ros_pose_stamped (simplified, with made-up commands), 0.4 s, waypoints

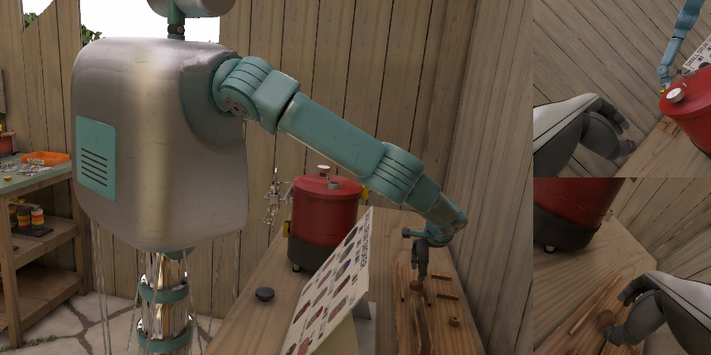R 499 -428 880, 0 1 -100, 82 57 1, 50, tips 15 14 124, 21 79 125, 4 79 125. L 593 11 1134, 13 -48 -87, -22 84 -50, 21, tips 15 -29 125, 21 -64 125, 4 -65 125. Base. Camera -530 -832 1401, 70 66 -27, 70 -71 6
right_pose: {position: {x: 0.4993, y: -0.4281, z: 0.8803}, orientation: {x: 0.462, y: 0.887, z: 0.003, w: 0.001}}
right_gripper: {position: 0.0499}
right_thumb: {thumb_x: 0.0148, thumb_y: 0.0143, thumb_z: 0.1242}
right_index: {index_x: 0.0208, index_y: 0.0791, index_z: 0.1253}
right_middle: {middle_x: 0.0037, middle_y: 0.0794, middle_z: 0.1250}
left_pose: {position: {x: 0.5926, y: 0.0106, z: 1.1338}, orientation: {x: -0.125, y: 0.958, z: -0.257, w: 0.033}}
left_gripper: {position: 0.0209}
left_thumb: {thumb_x: 0.0148, thumb_y: -0.0288, thumb_z: 0.1246}
left_index: {index_x: 0.0209, index_y: -0.0644, index_z: 0.1254}
left_middle: {middle_x: 0.0040, middle_y: -0.0650, middle_z: 0.1253}
base: {forward: 0.0000, left: 0.0000, turn_left: 0.000}

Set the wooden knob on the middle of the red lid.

right_pose: {position: {x: 0.4995, y: -0.4276, z: 0.8474}, orientation: {x: 0.462, y: 0.887, z: 0.001, w: -0.003}}
right_gripper: {position: 0.0495}
right_thumb: {thumb_x: 0.0147, thumb_y: 0.0147, thumb_z: 0.1242}
right_index: {index_x: 0.0208, index_y: 0.0790, index_z: 0.1252}
right_middle: {middle_x: 0.0037, middle_y: 0.0793, middle_z: 0.1250}
left_pose: {position: {x: 0.5928, y: 0.0105, z: 1.1337}, orientation: {x: -0.125, y: 0.958, z: -0.257, w: 0.033}}
left_gripper: {position: 0.0212}
left_thumb: {thumb_x: 0.0149, thumb_y: -0.0284, thumb_z: 0.1247}
base: {forward: 0.0001, left: 0.0001, turn_left: 0.000}
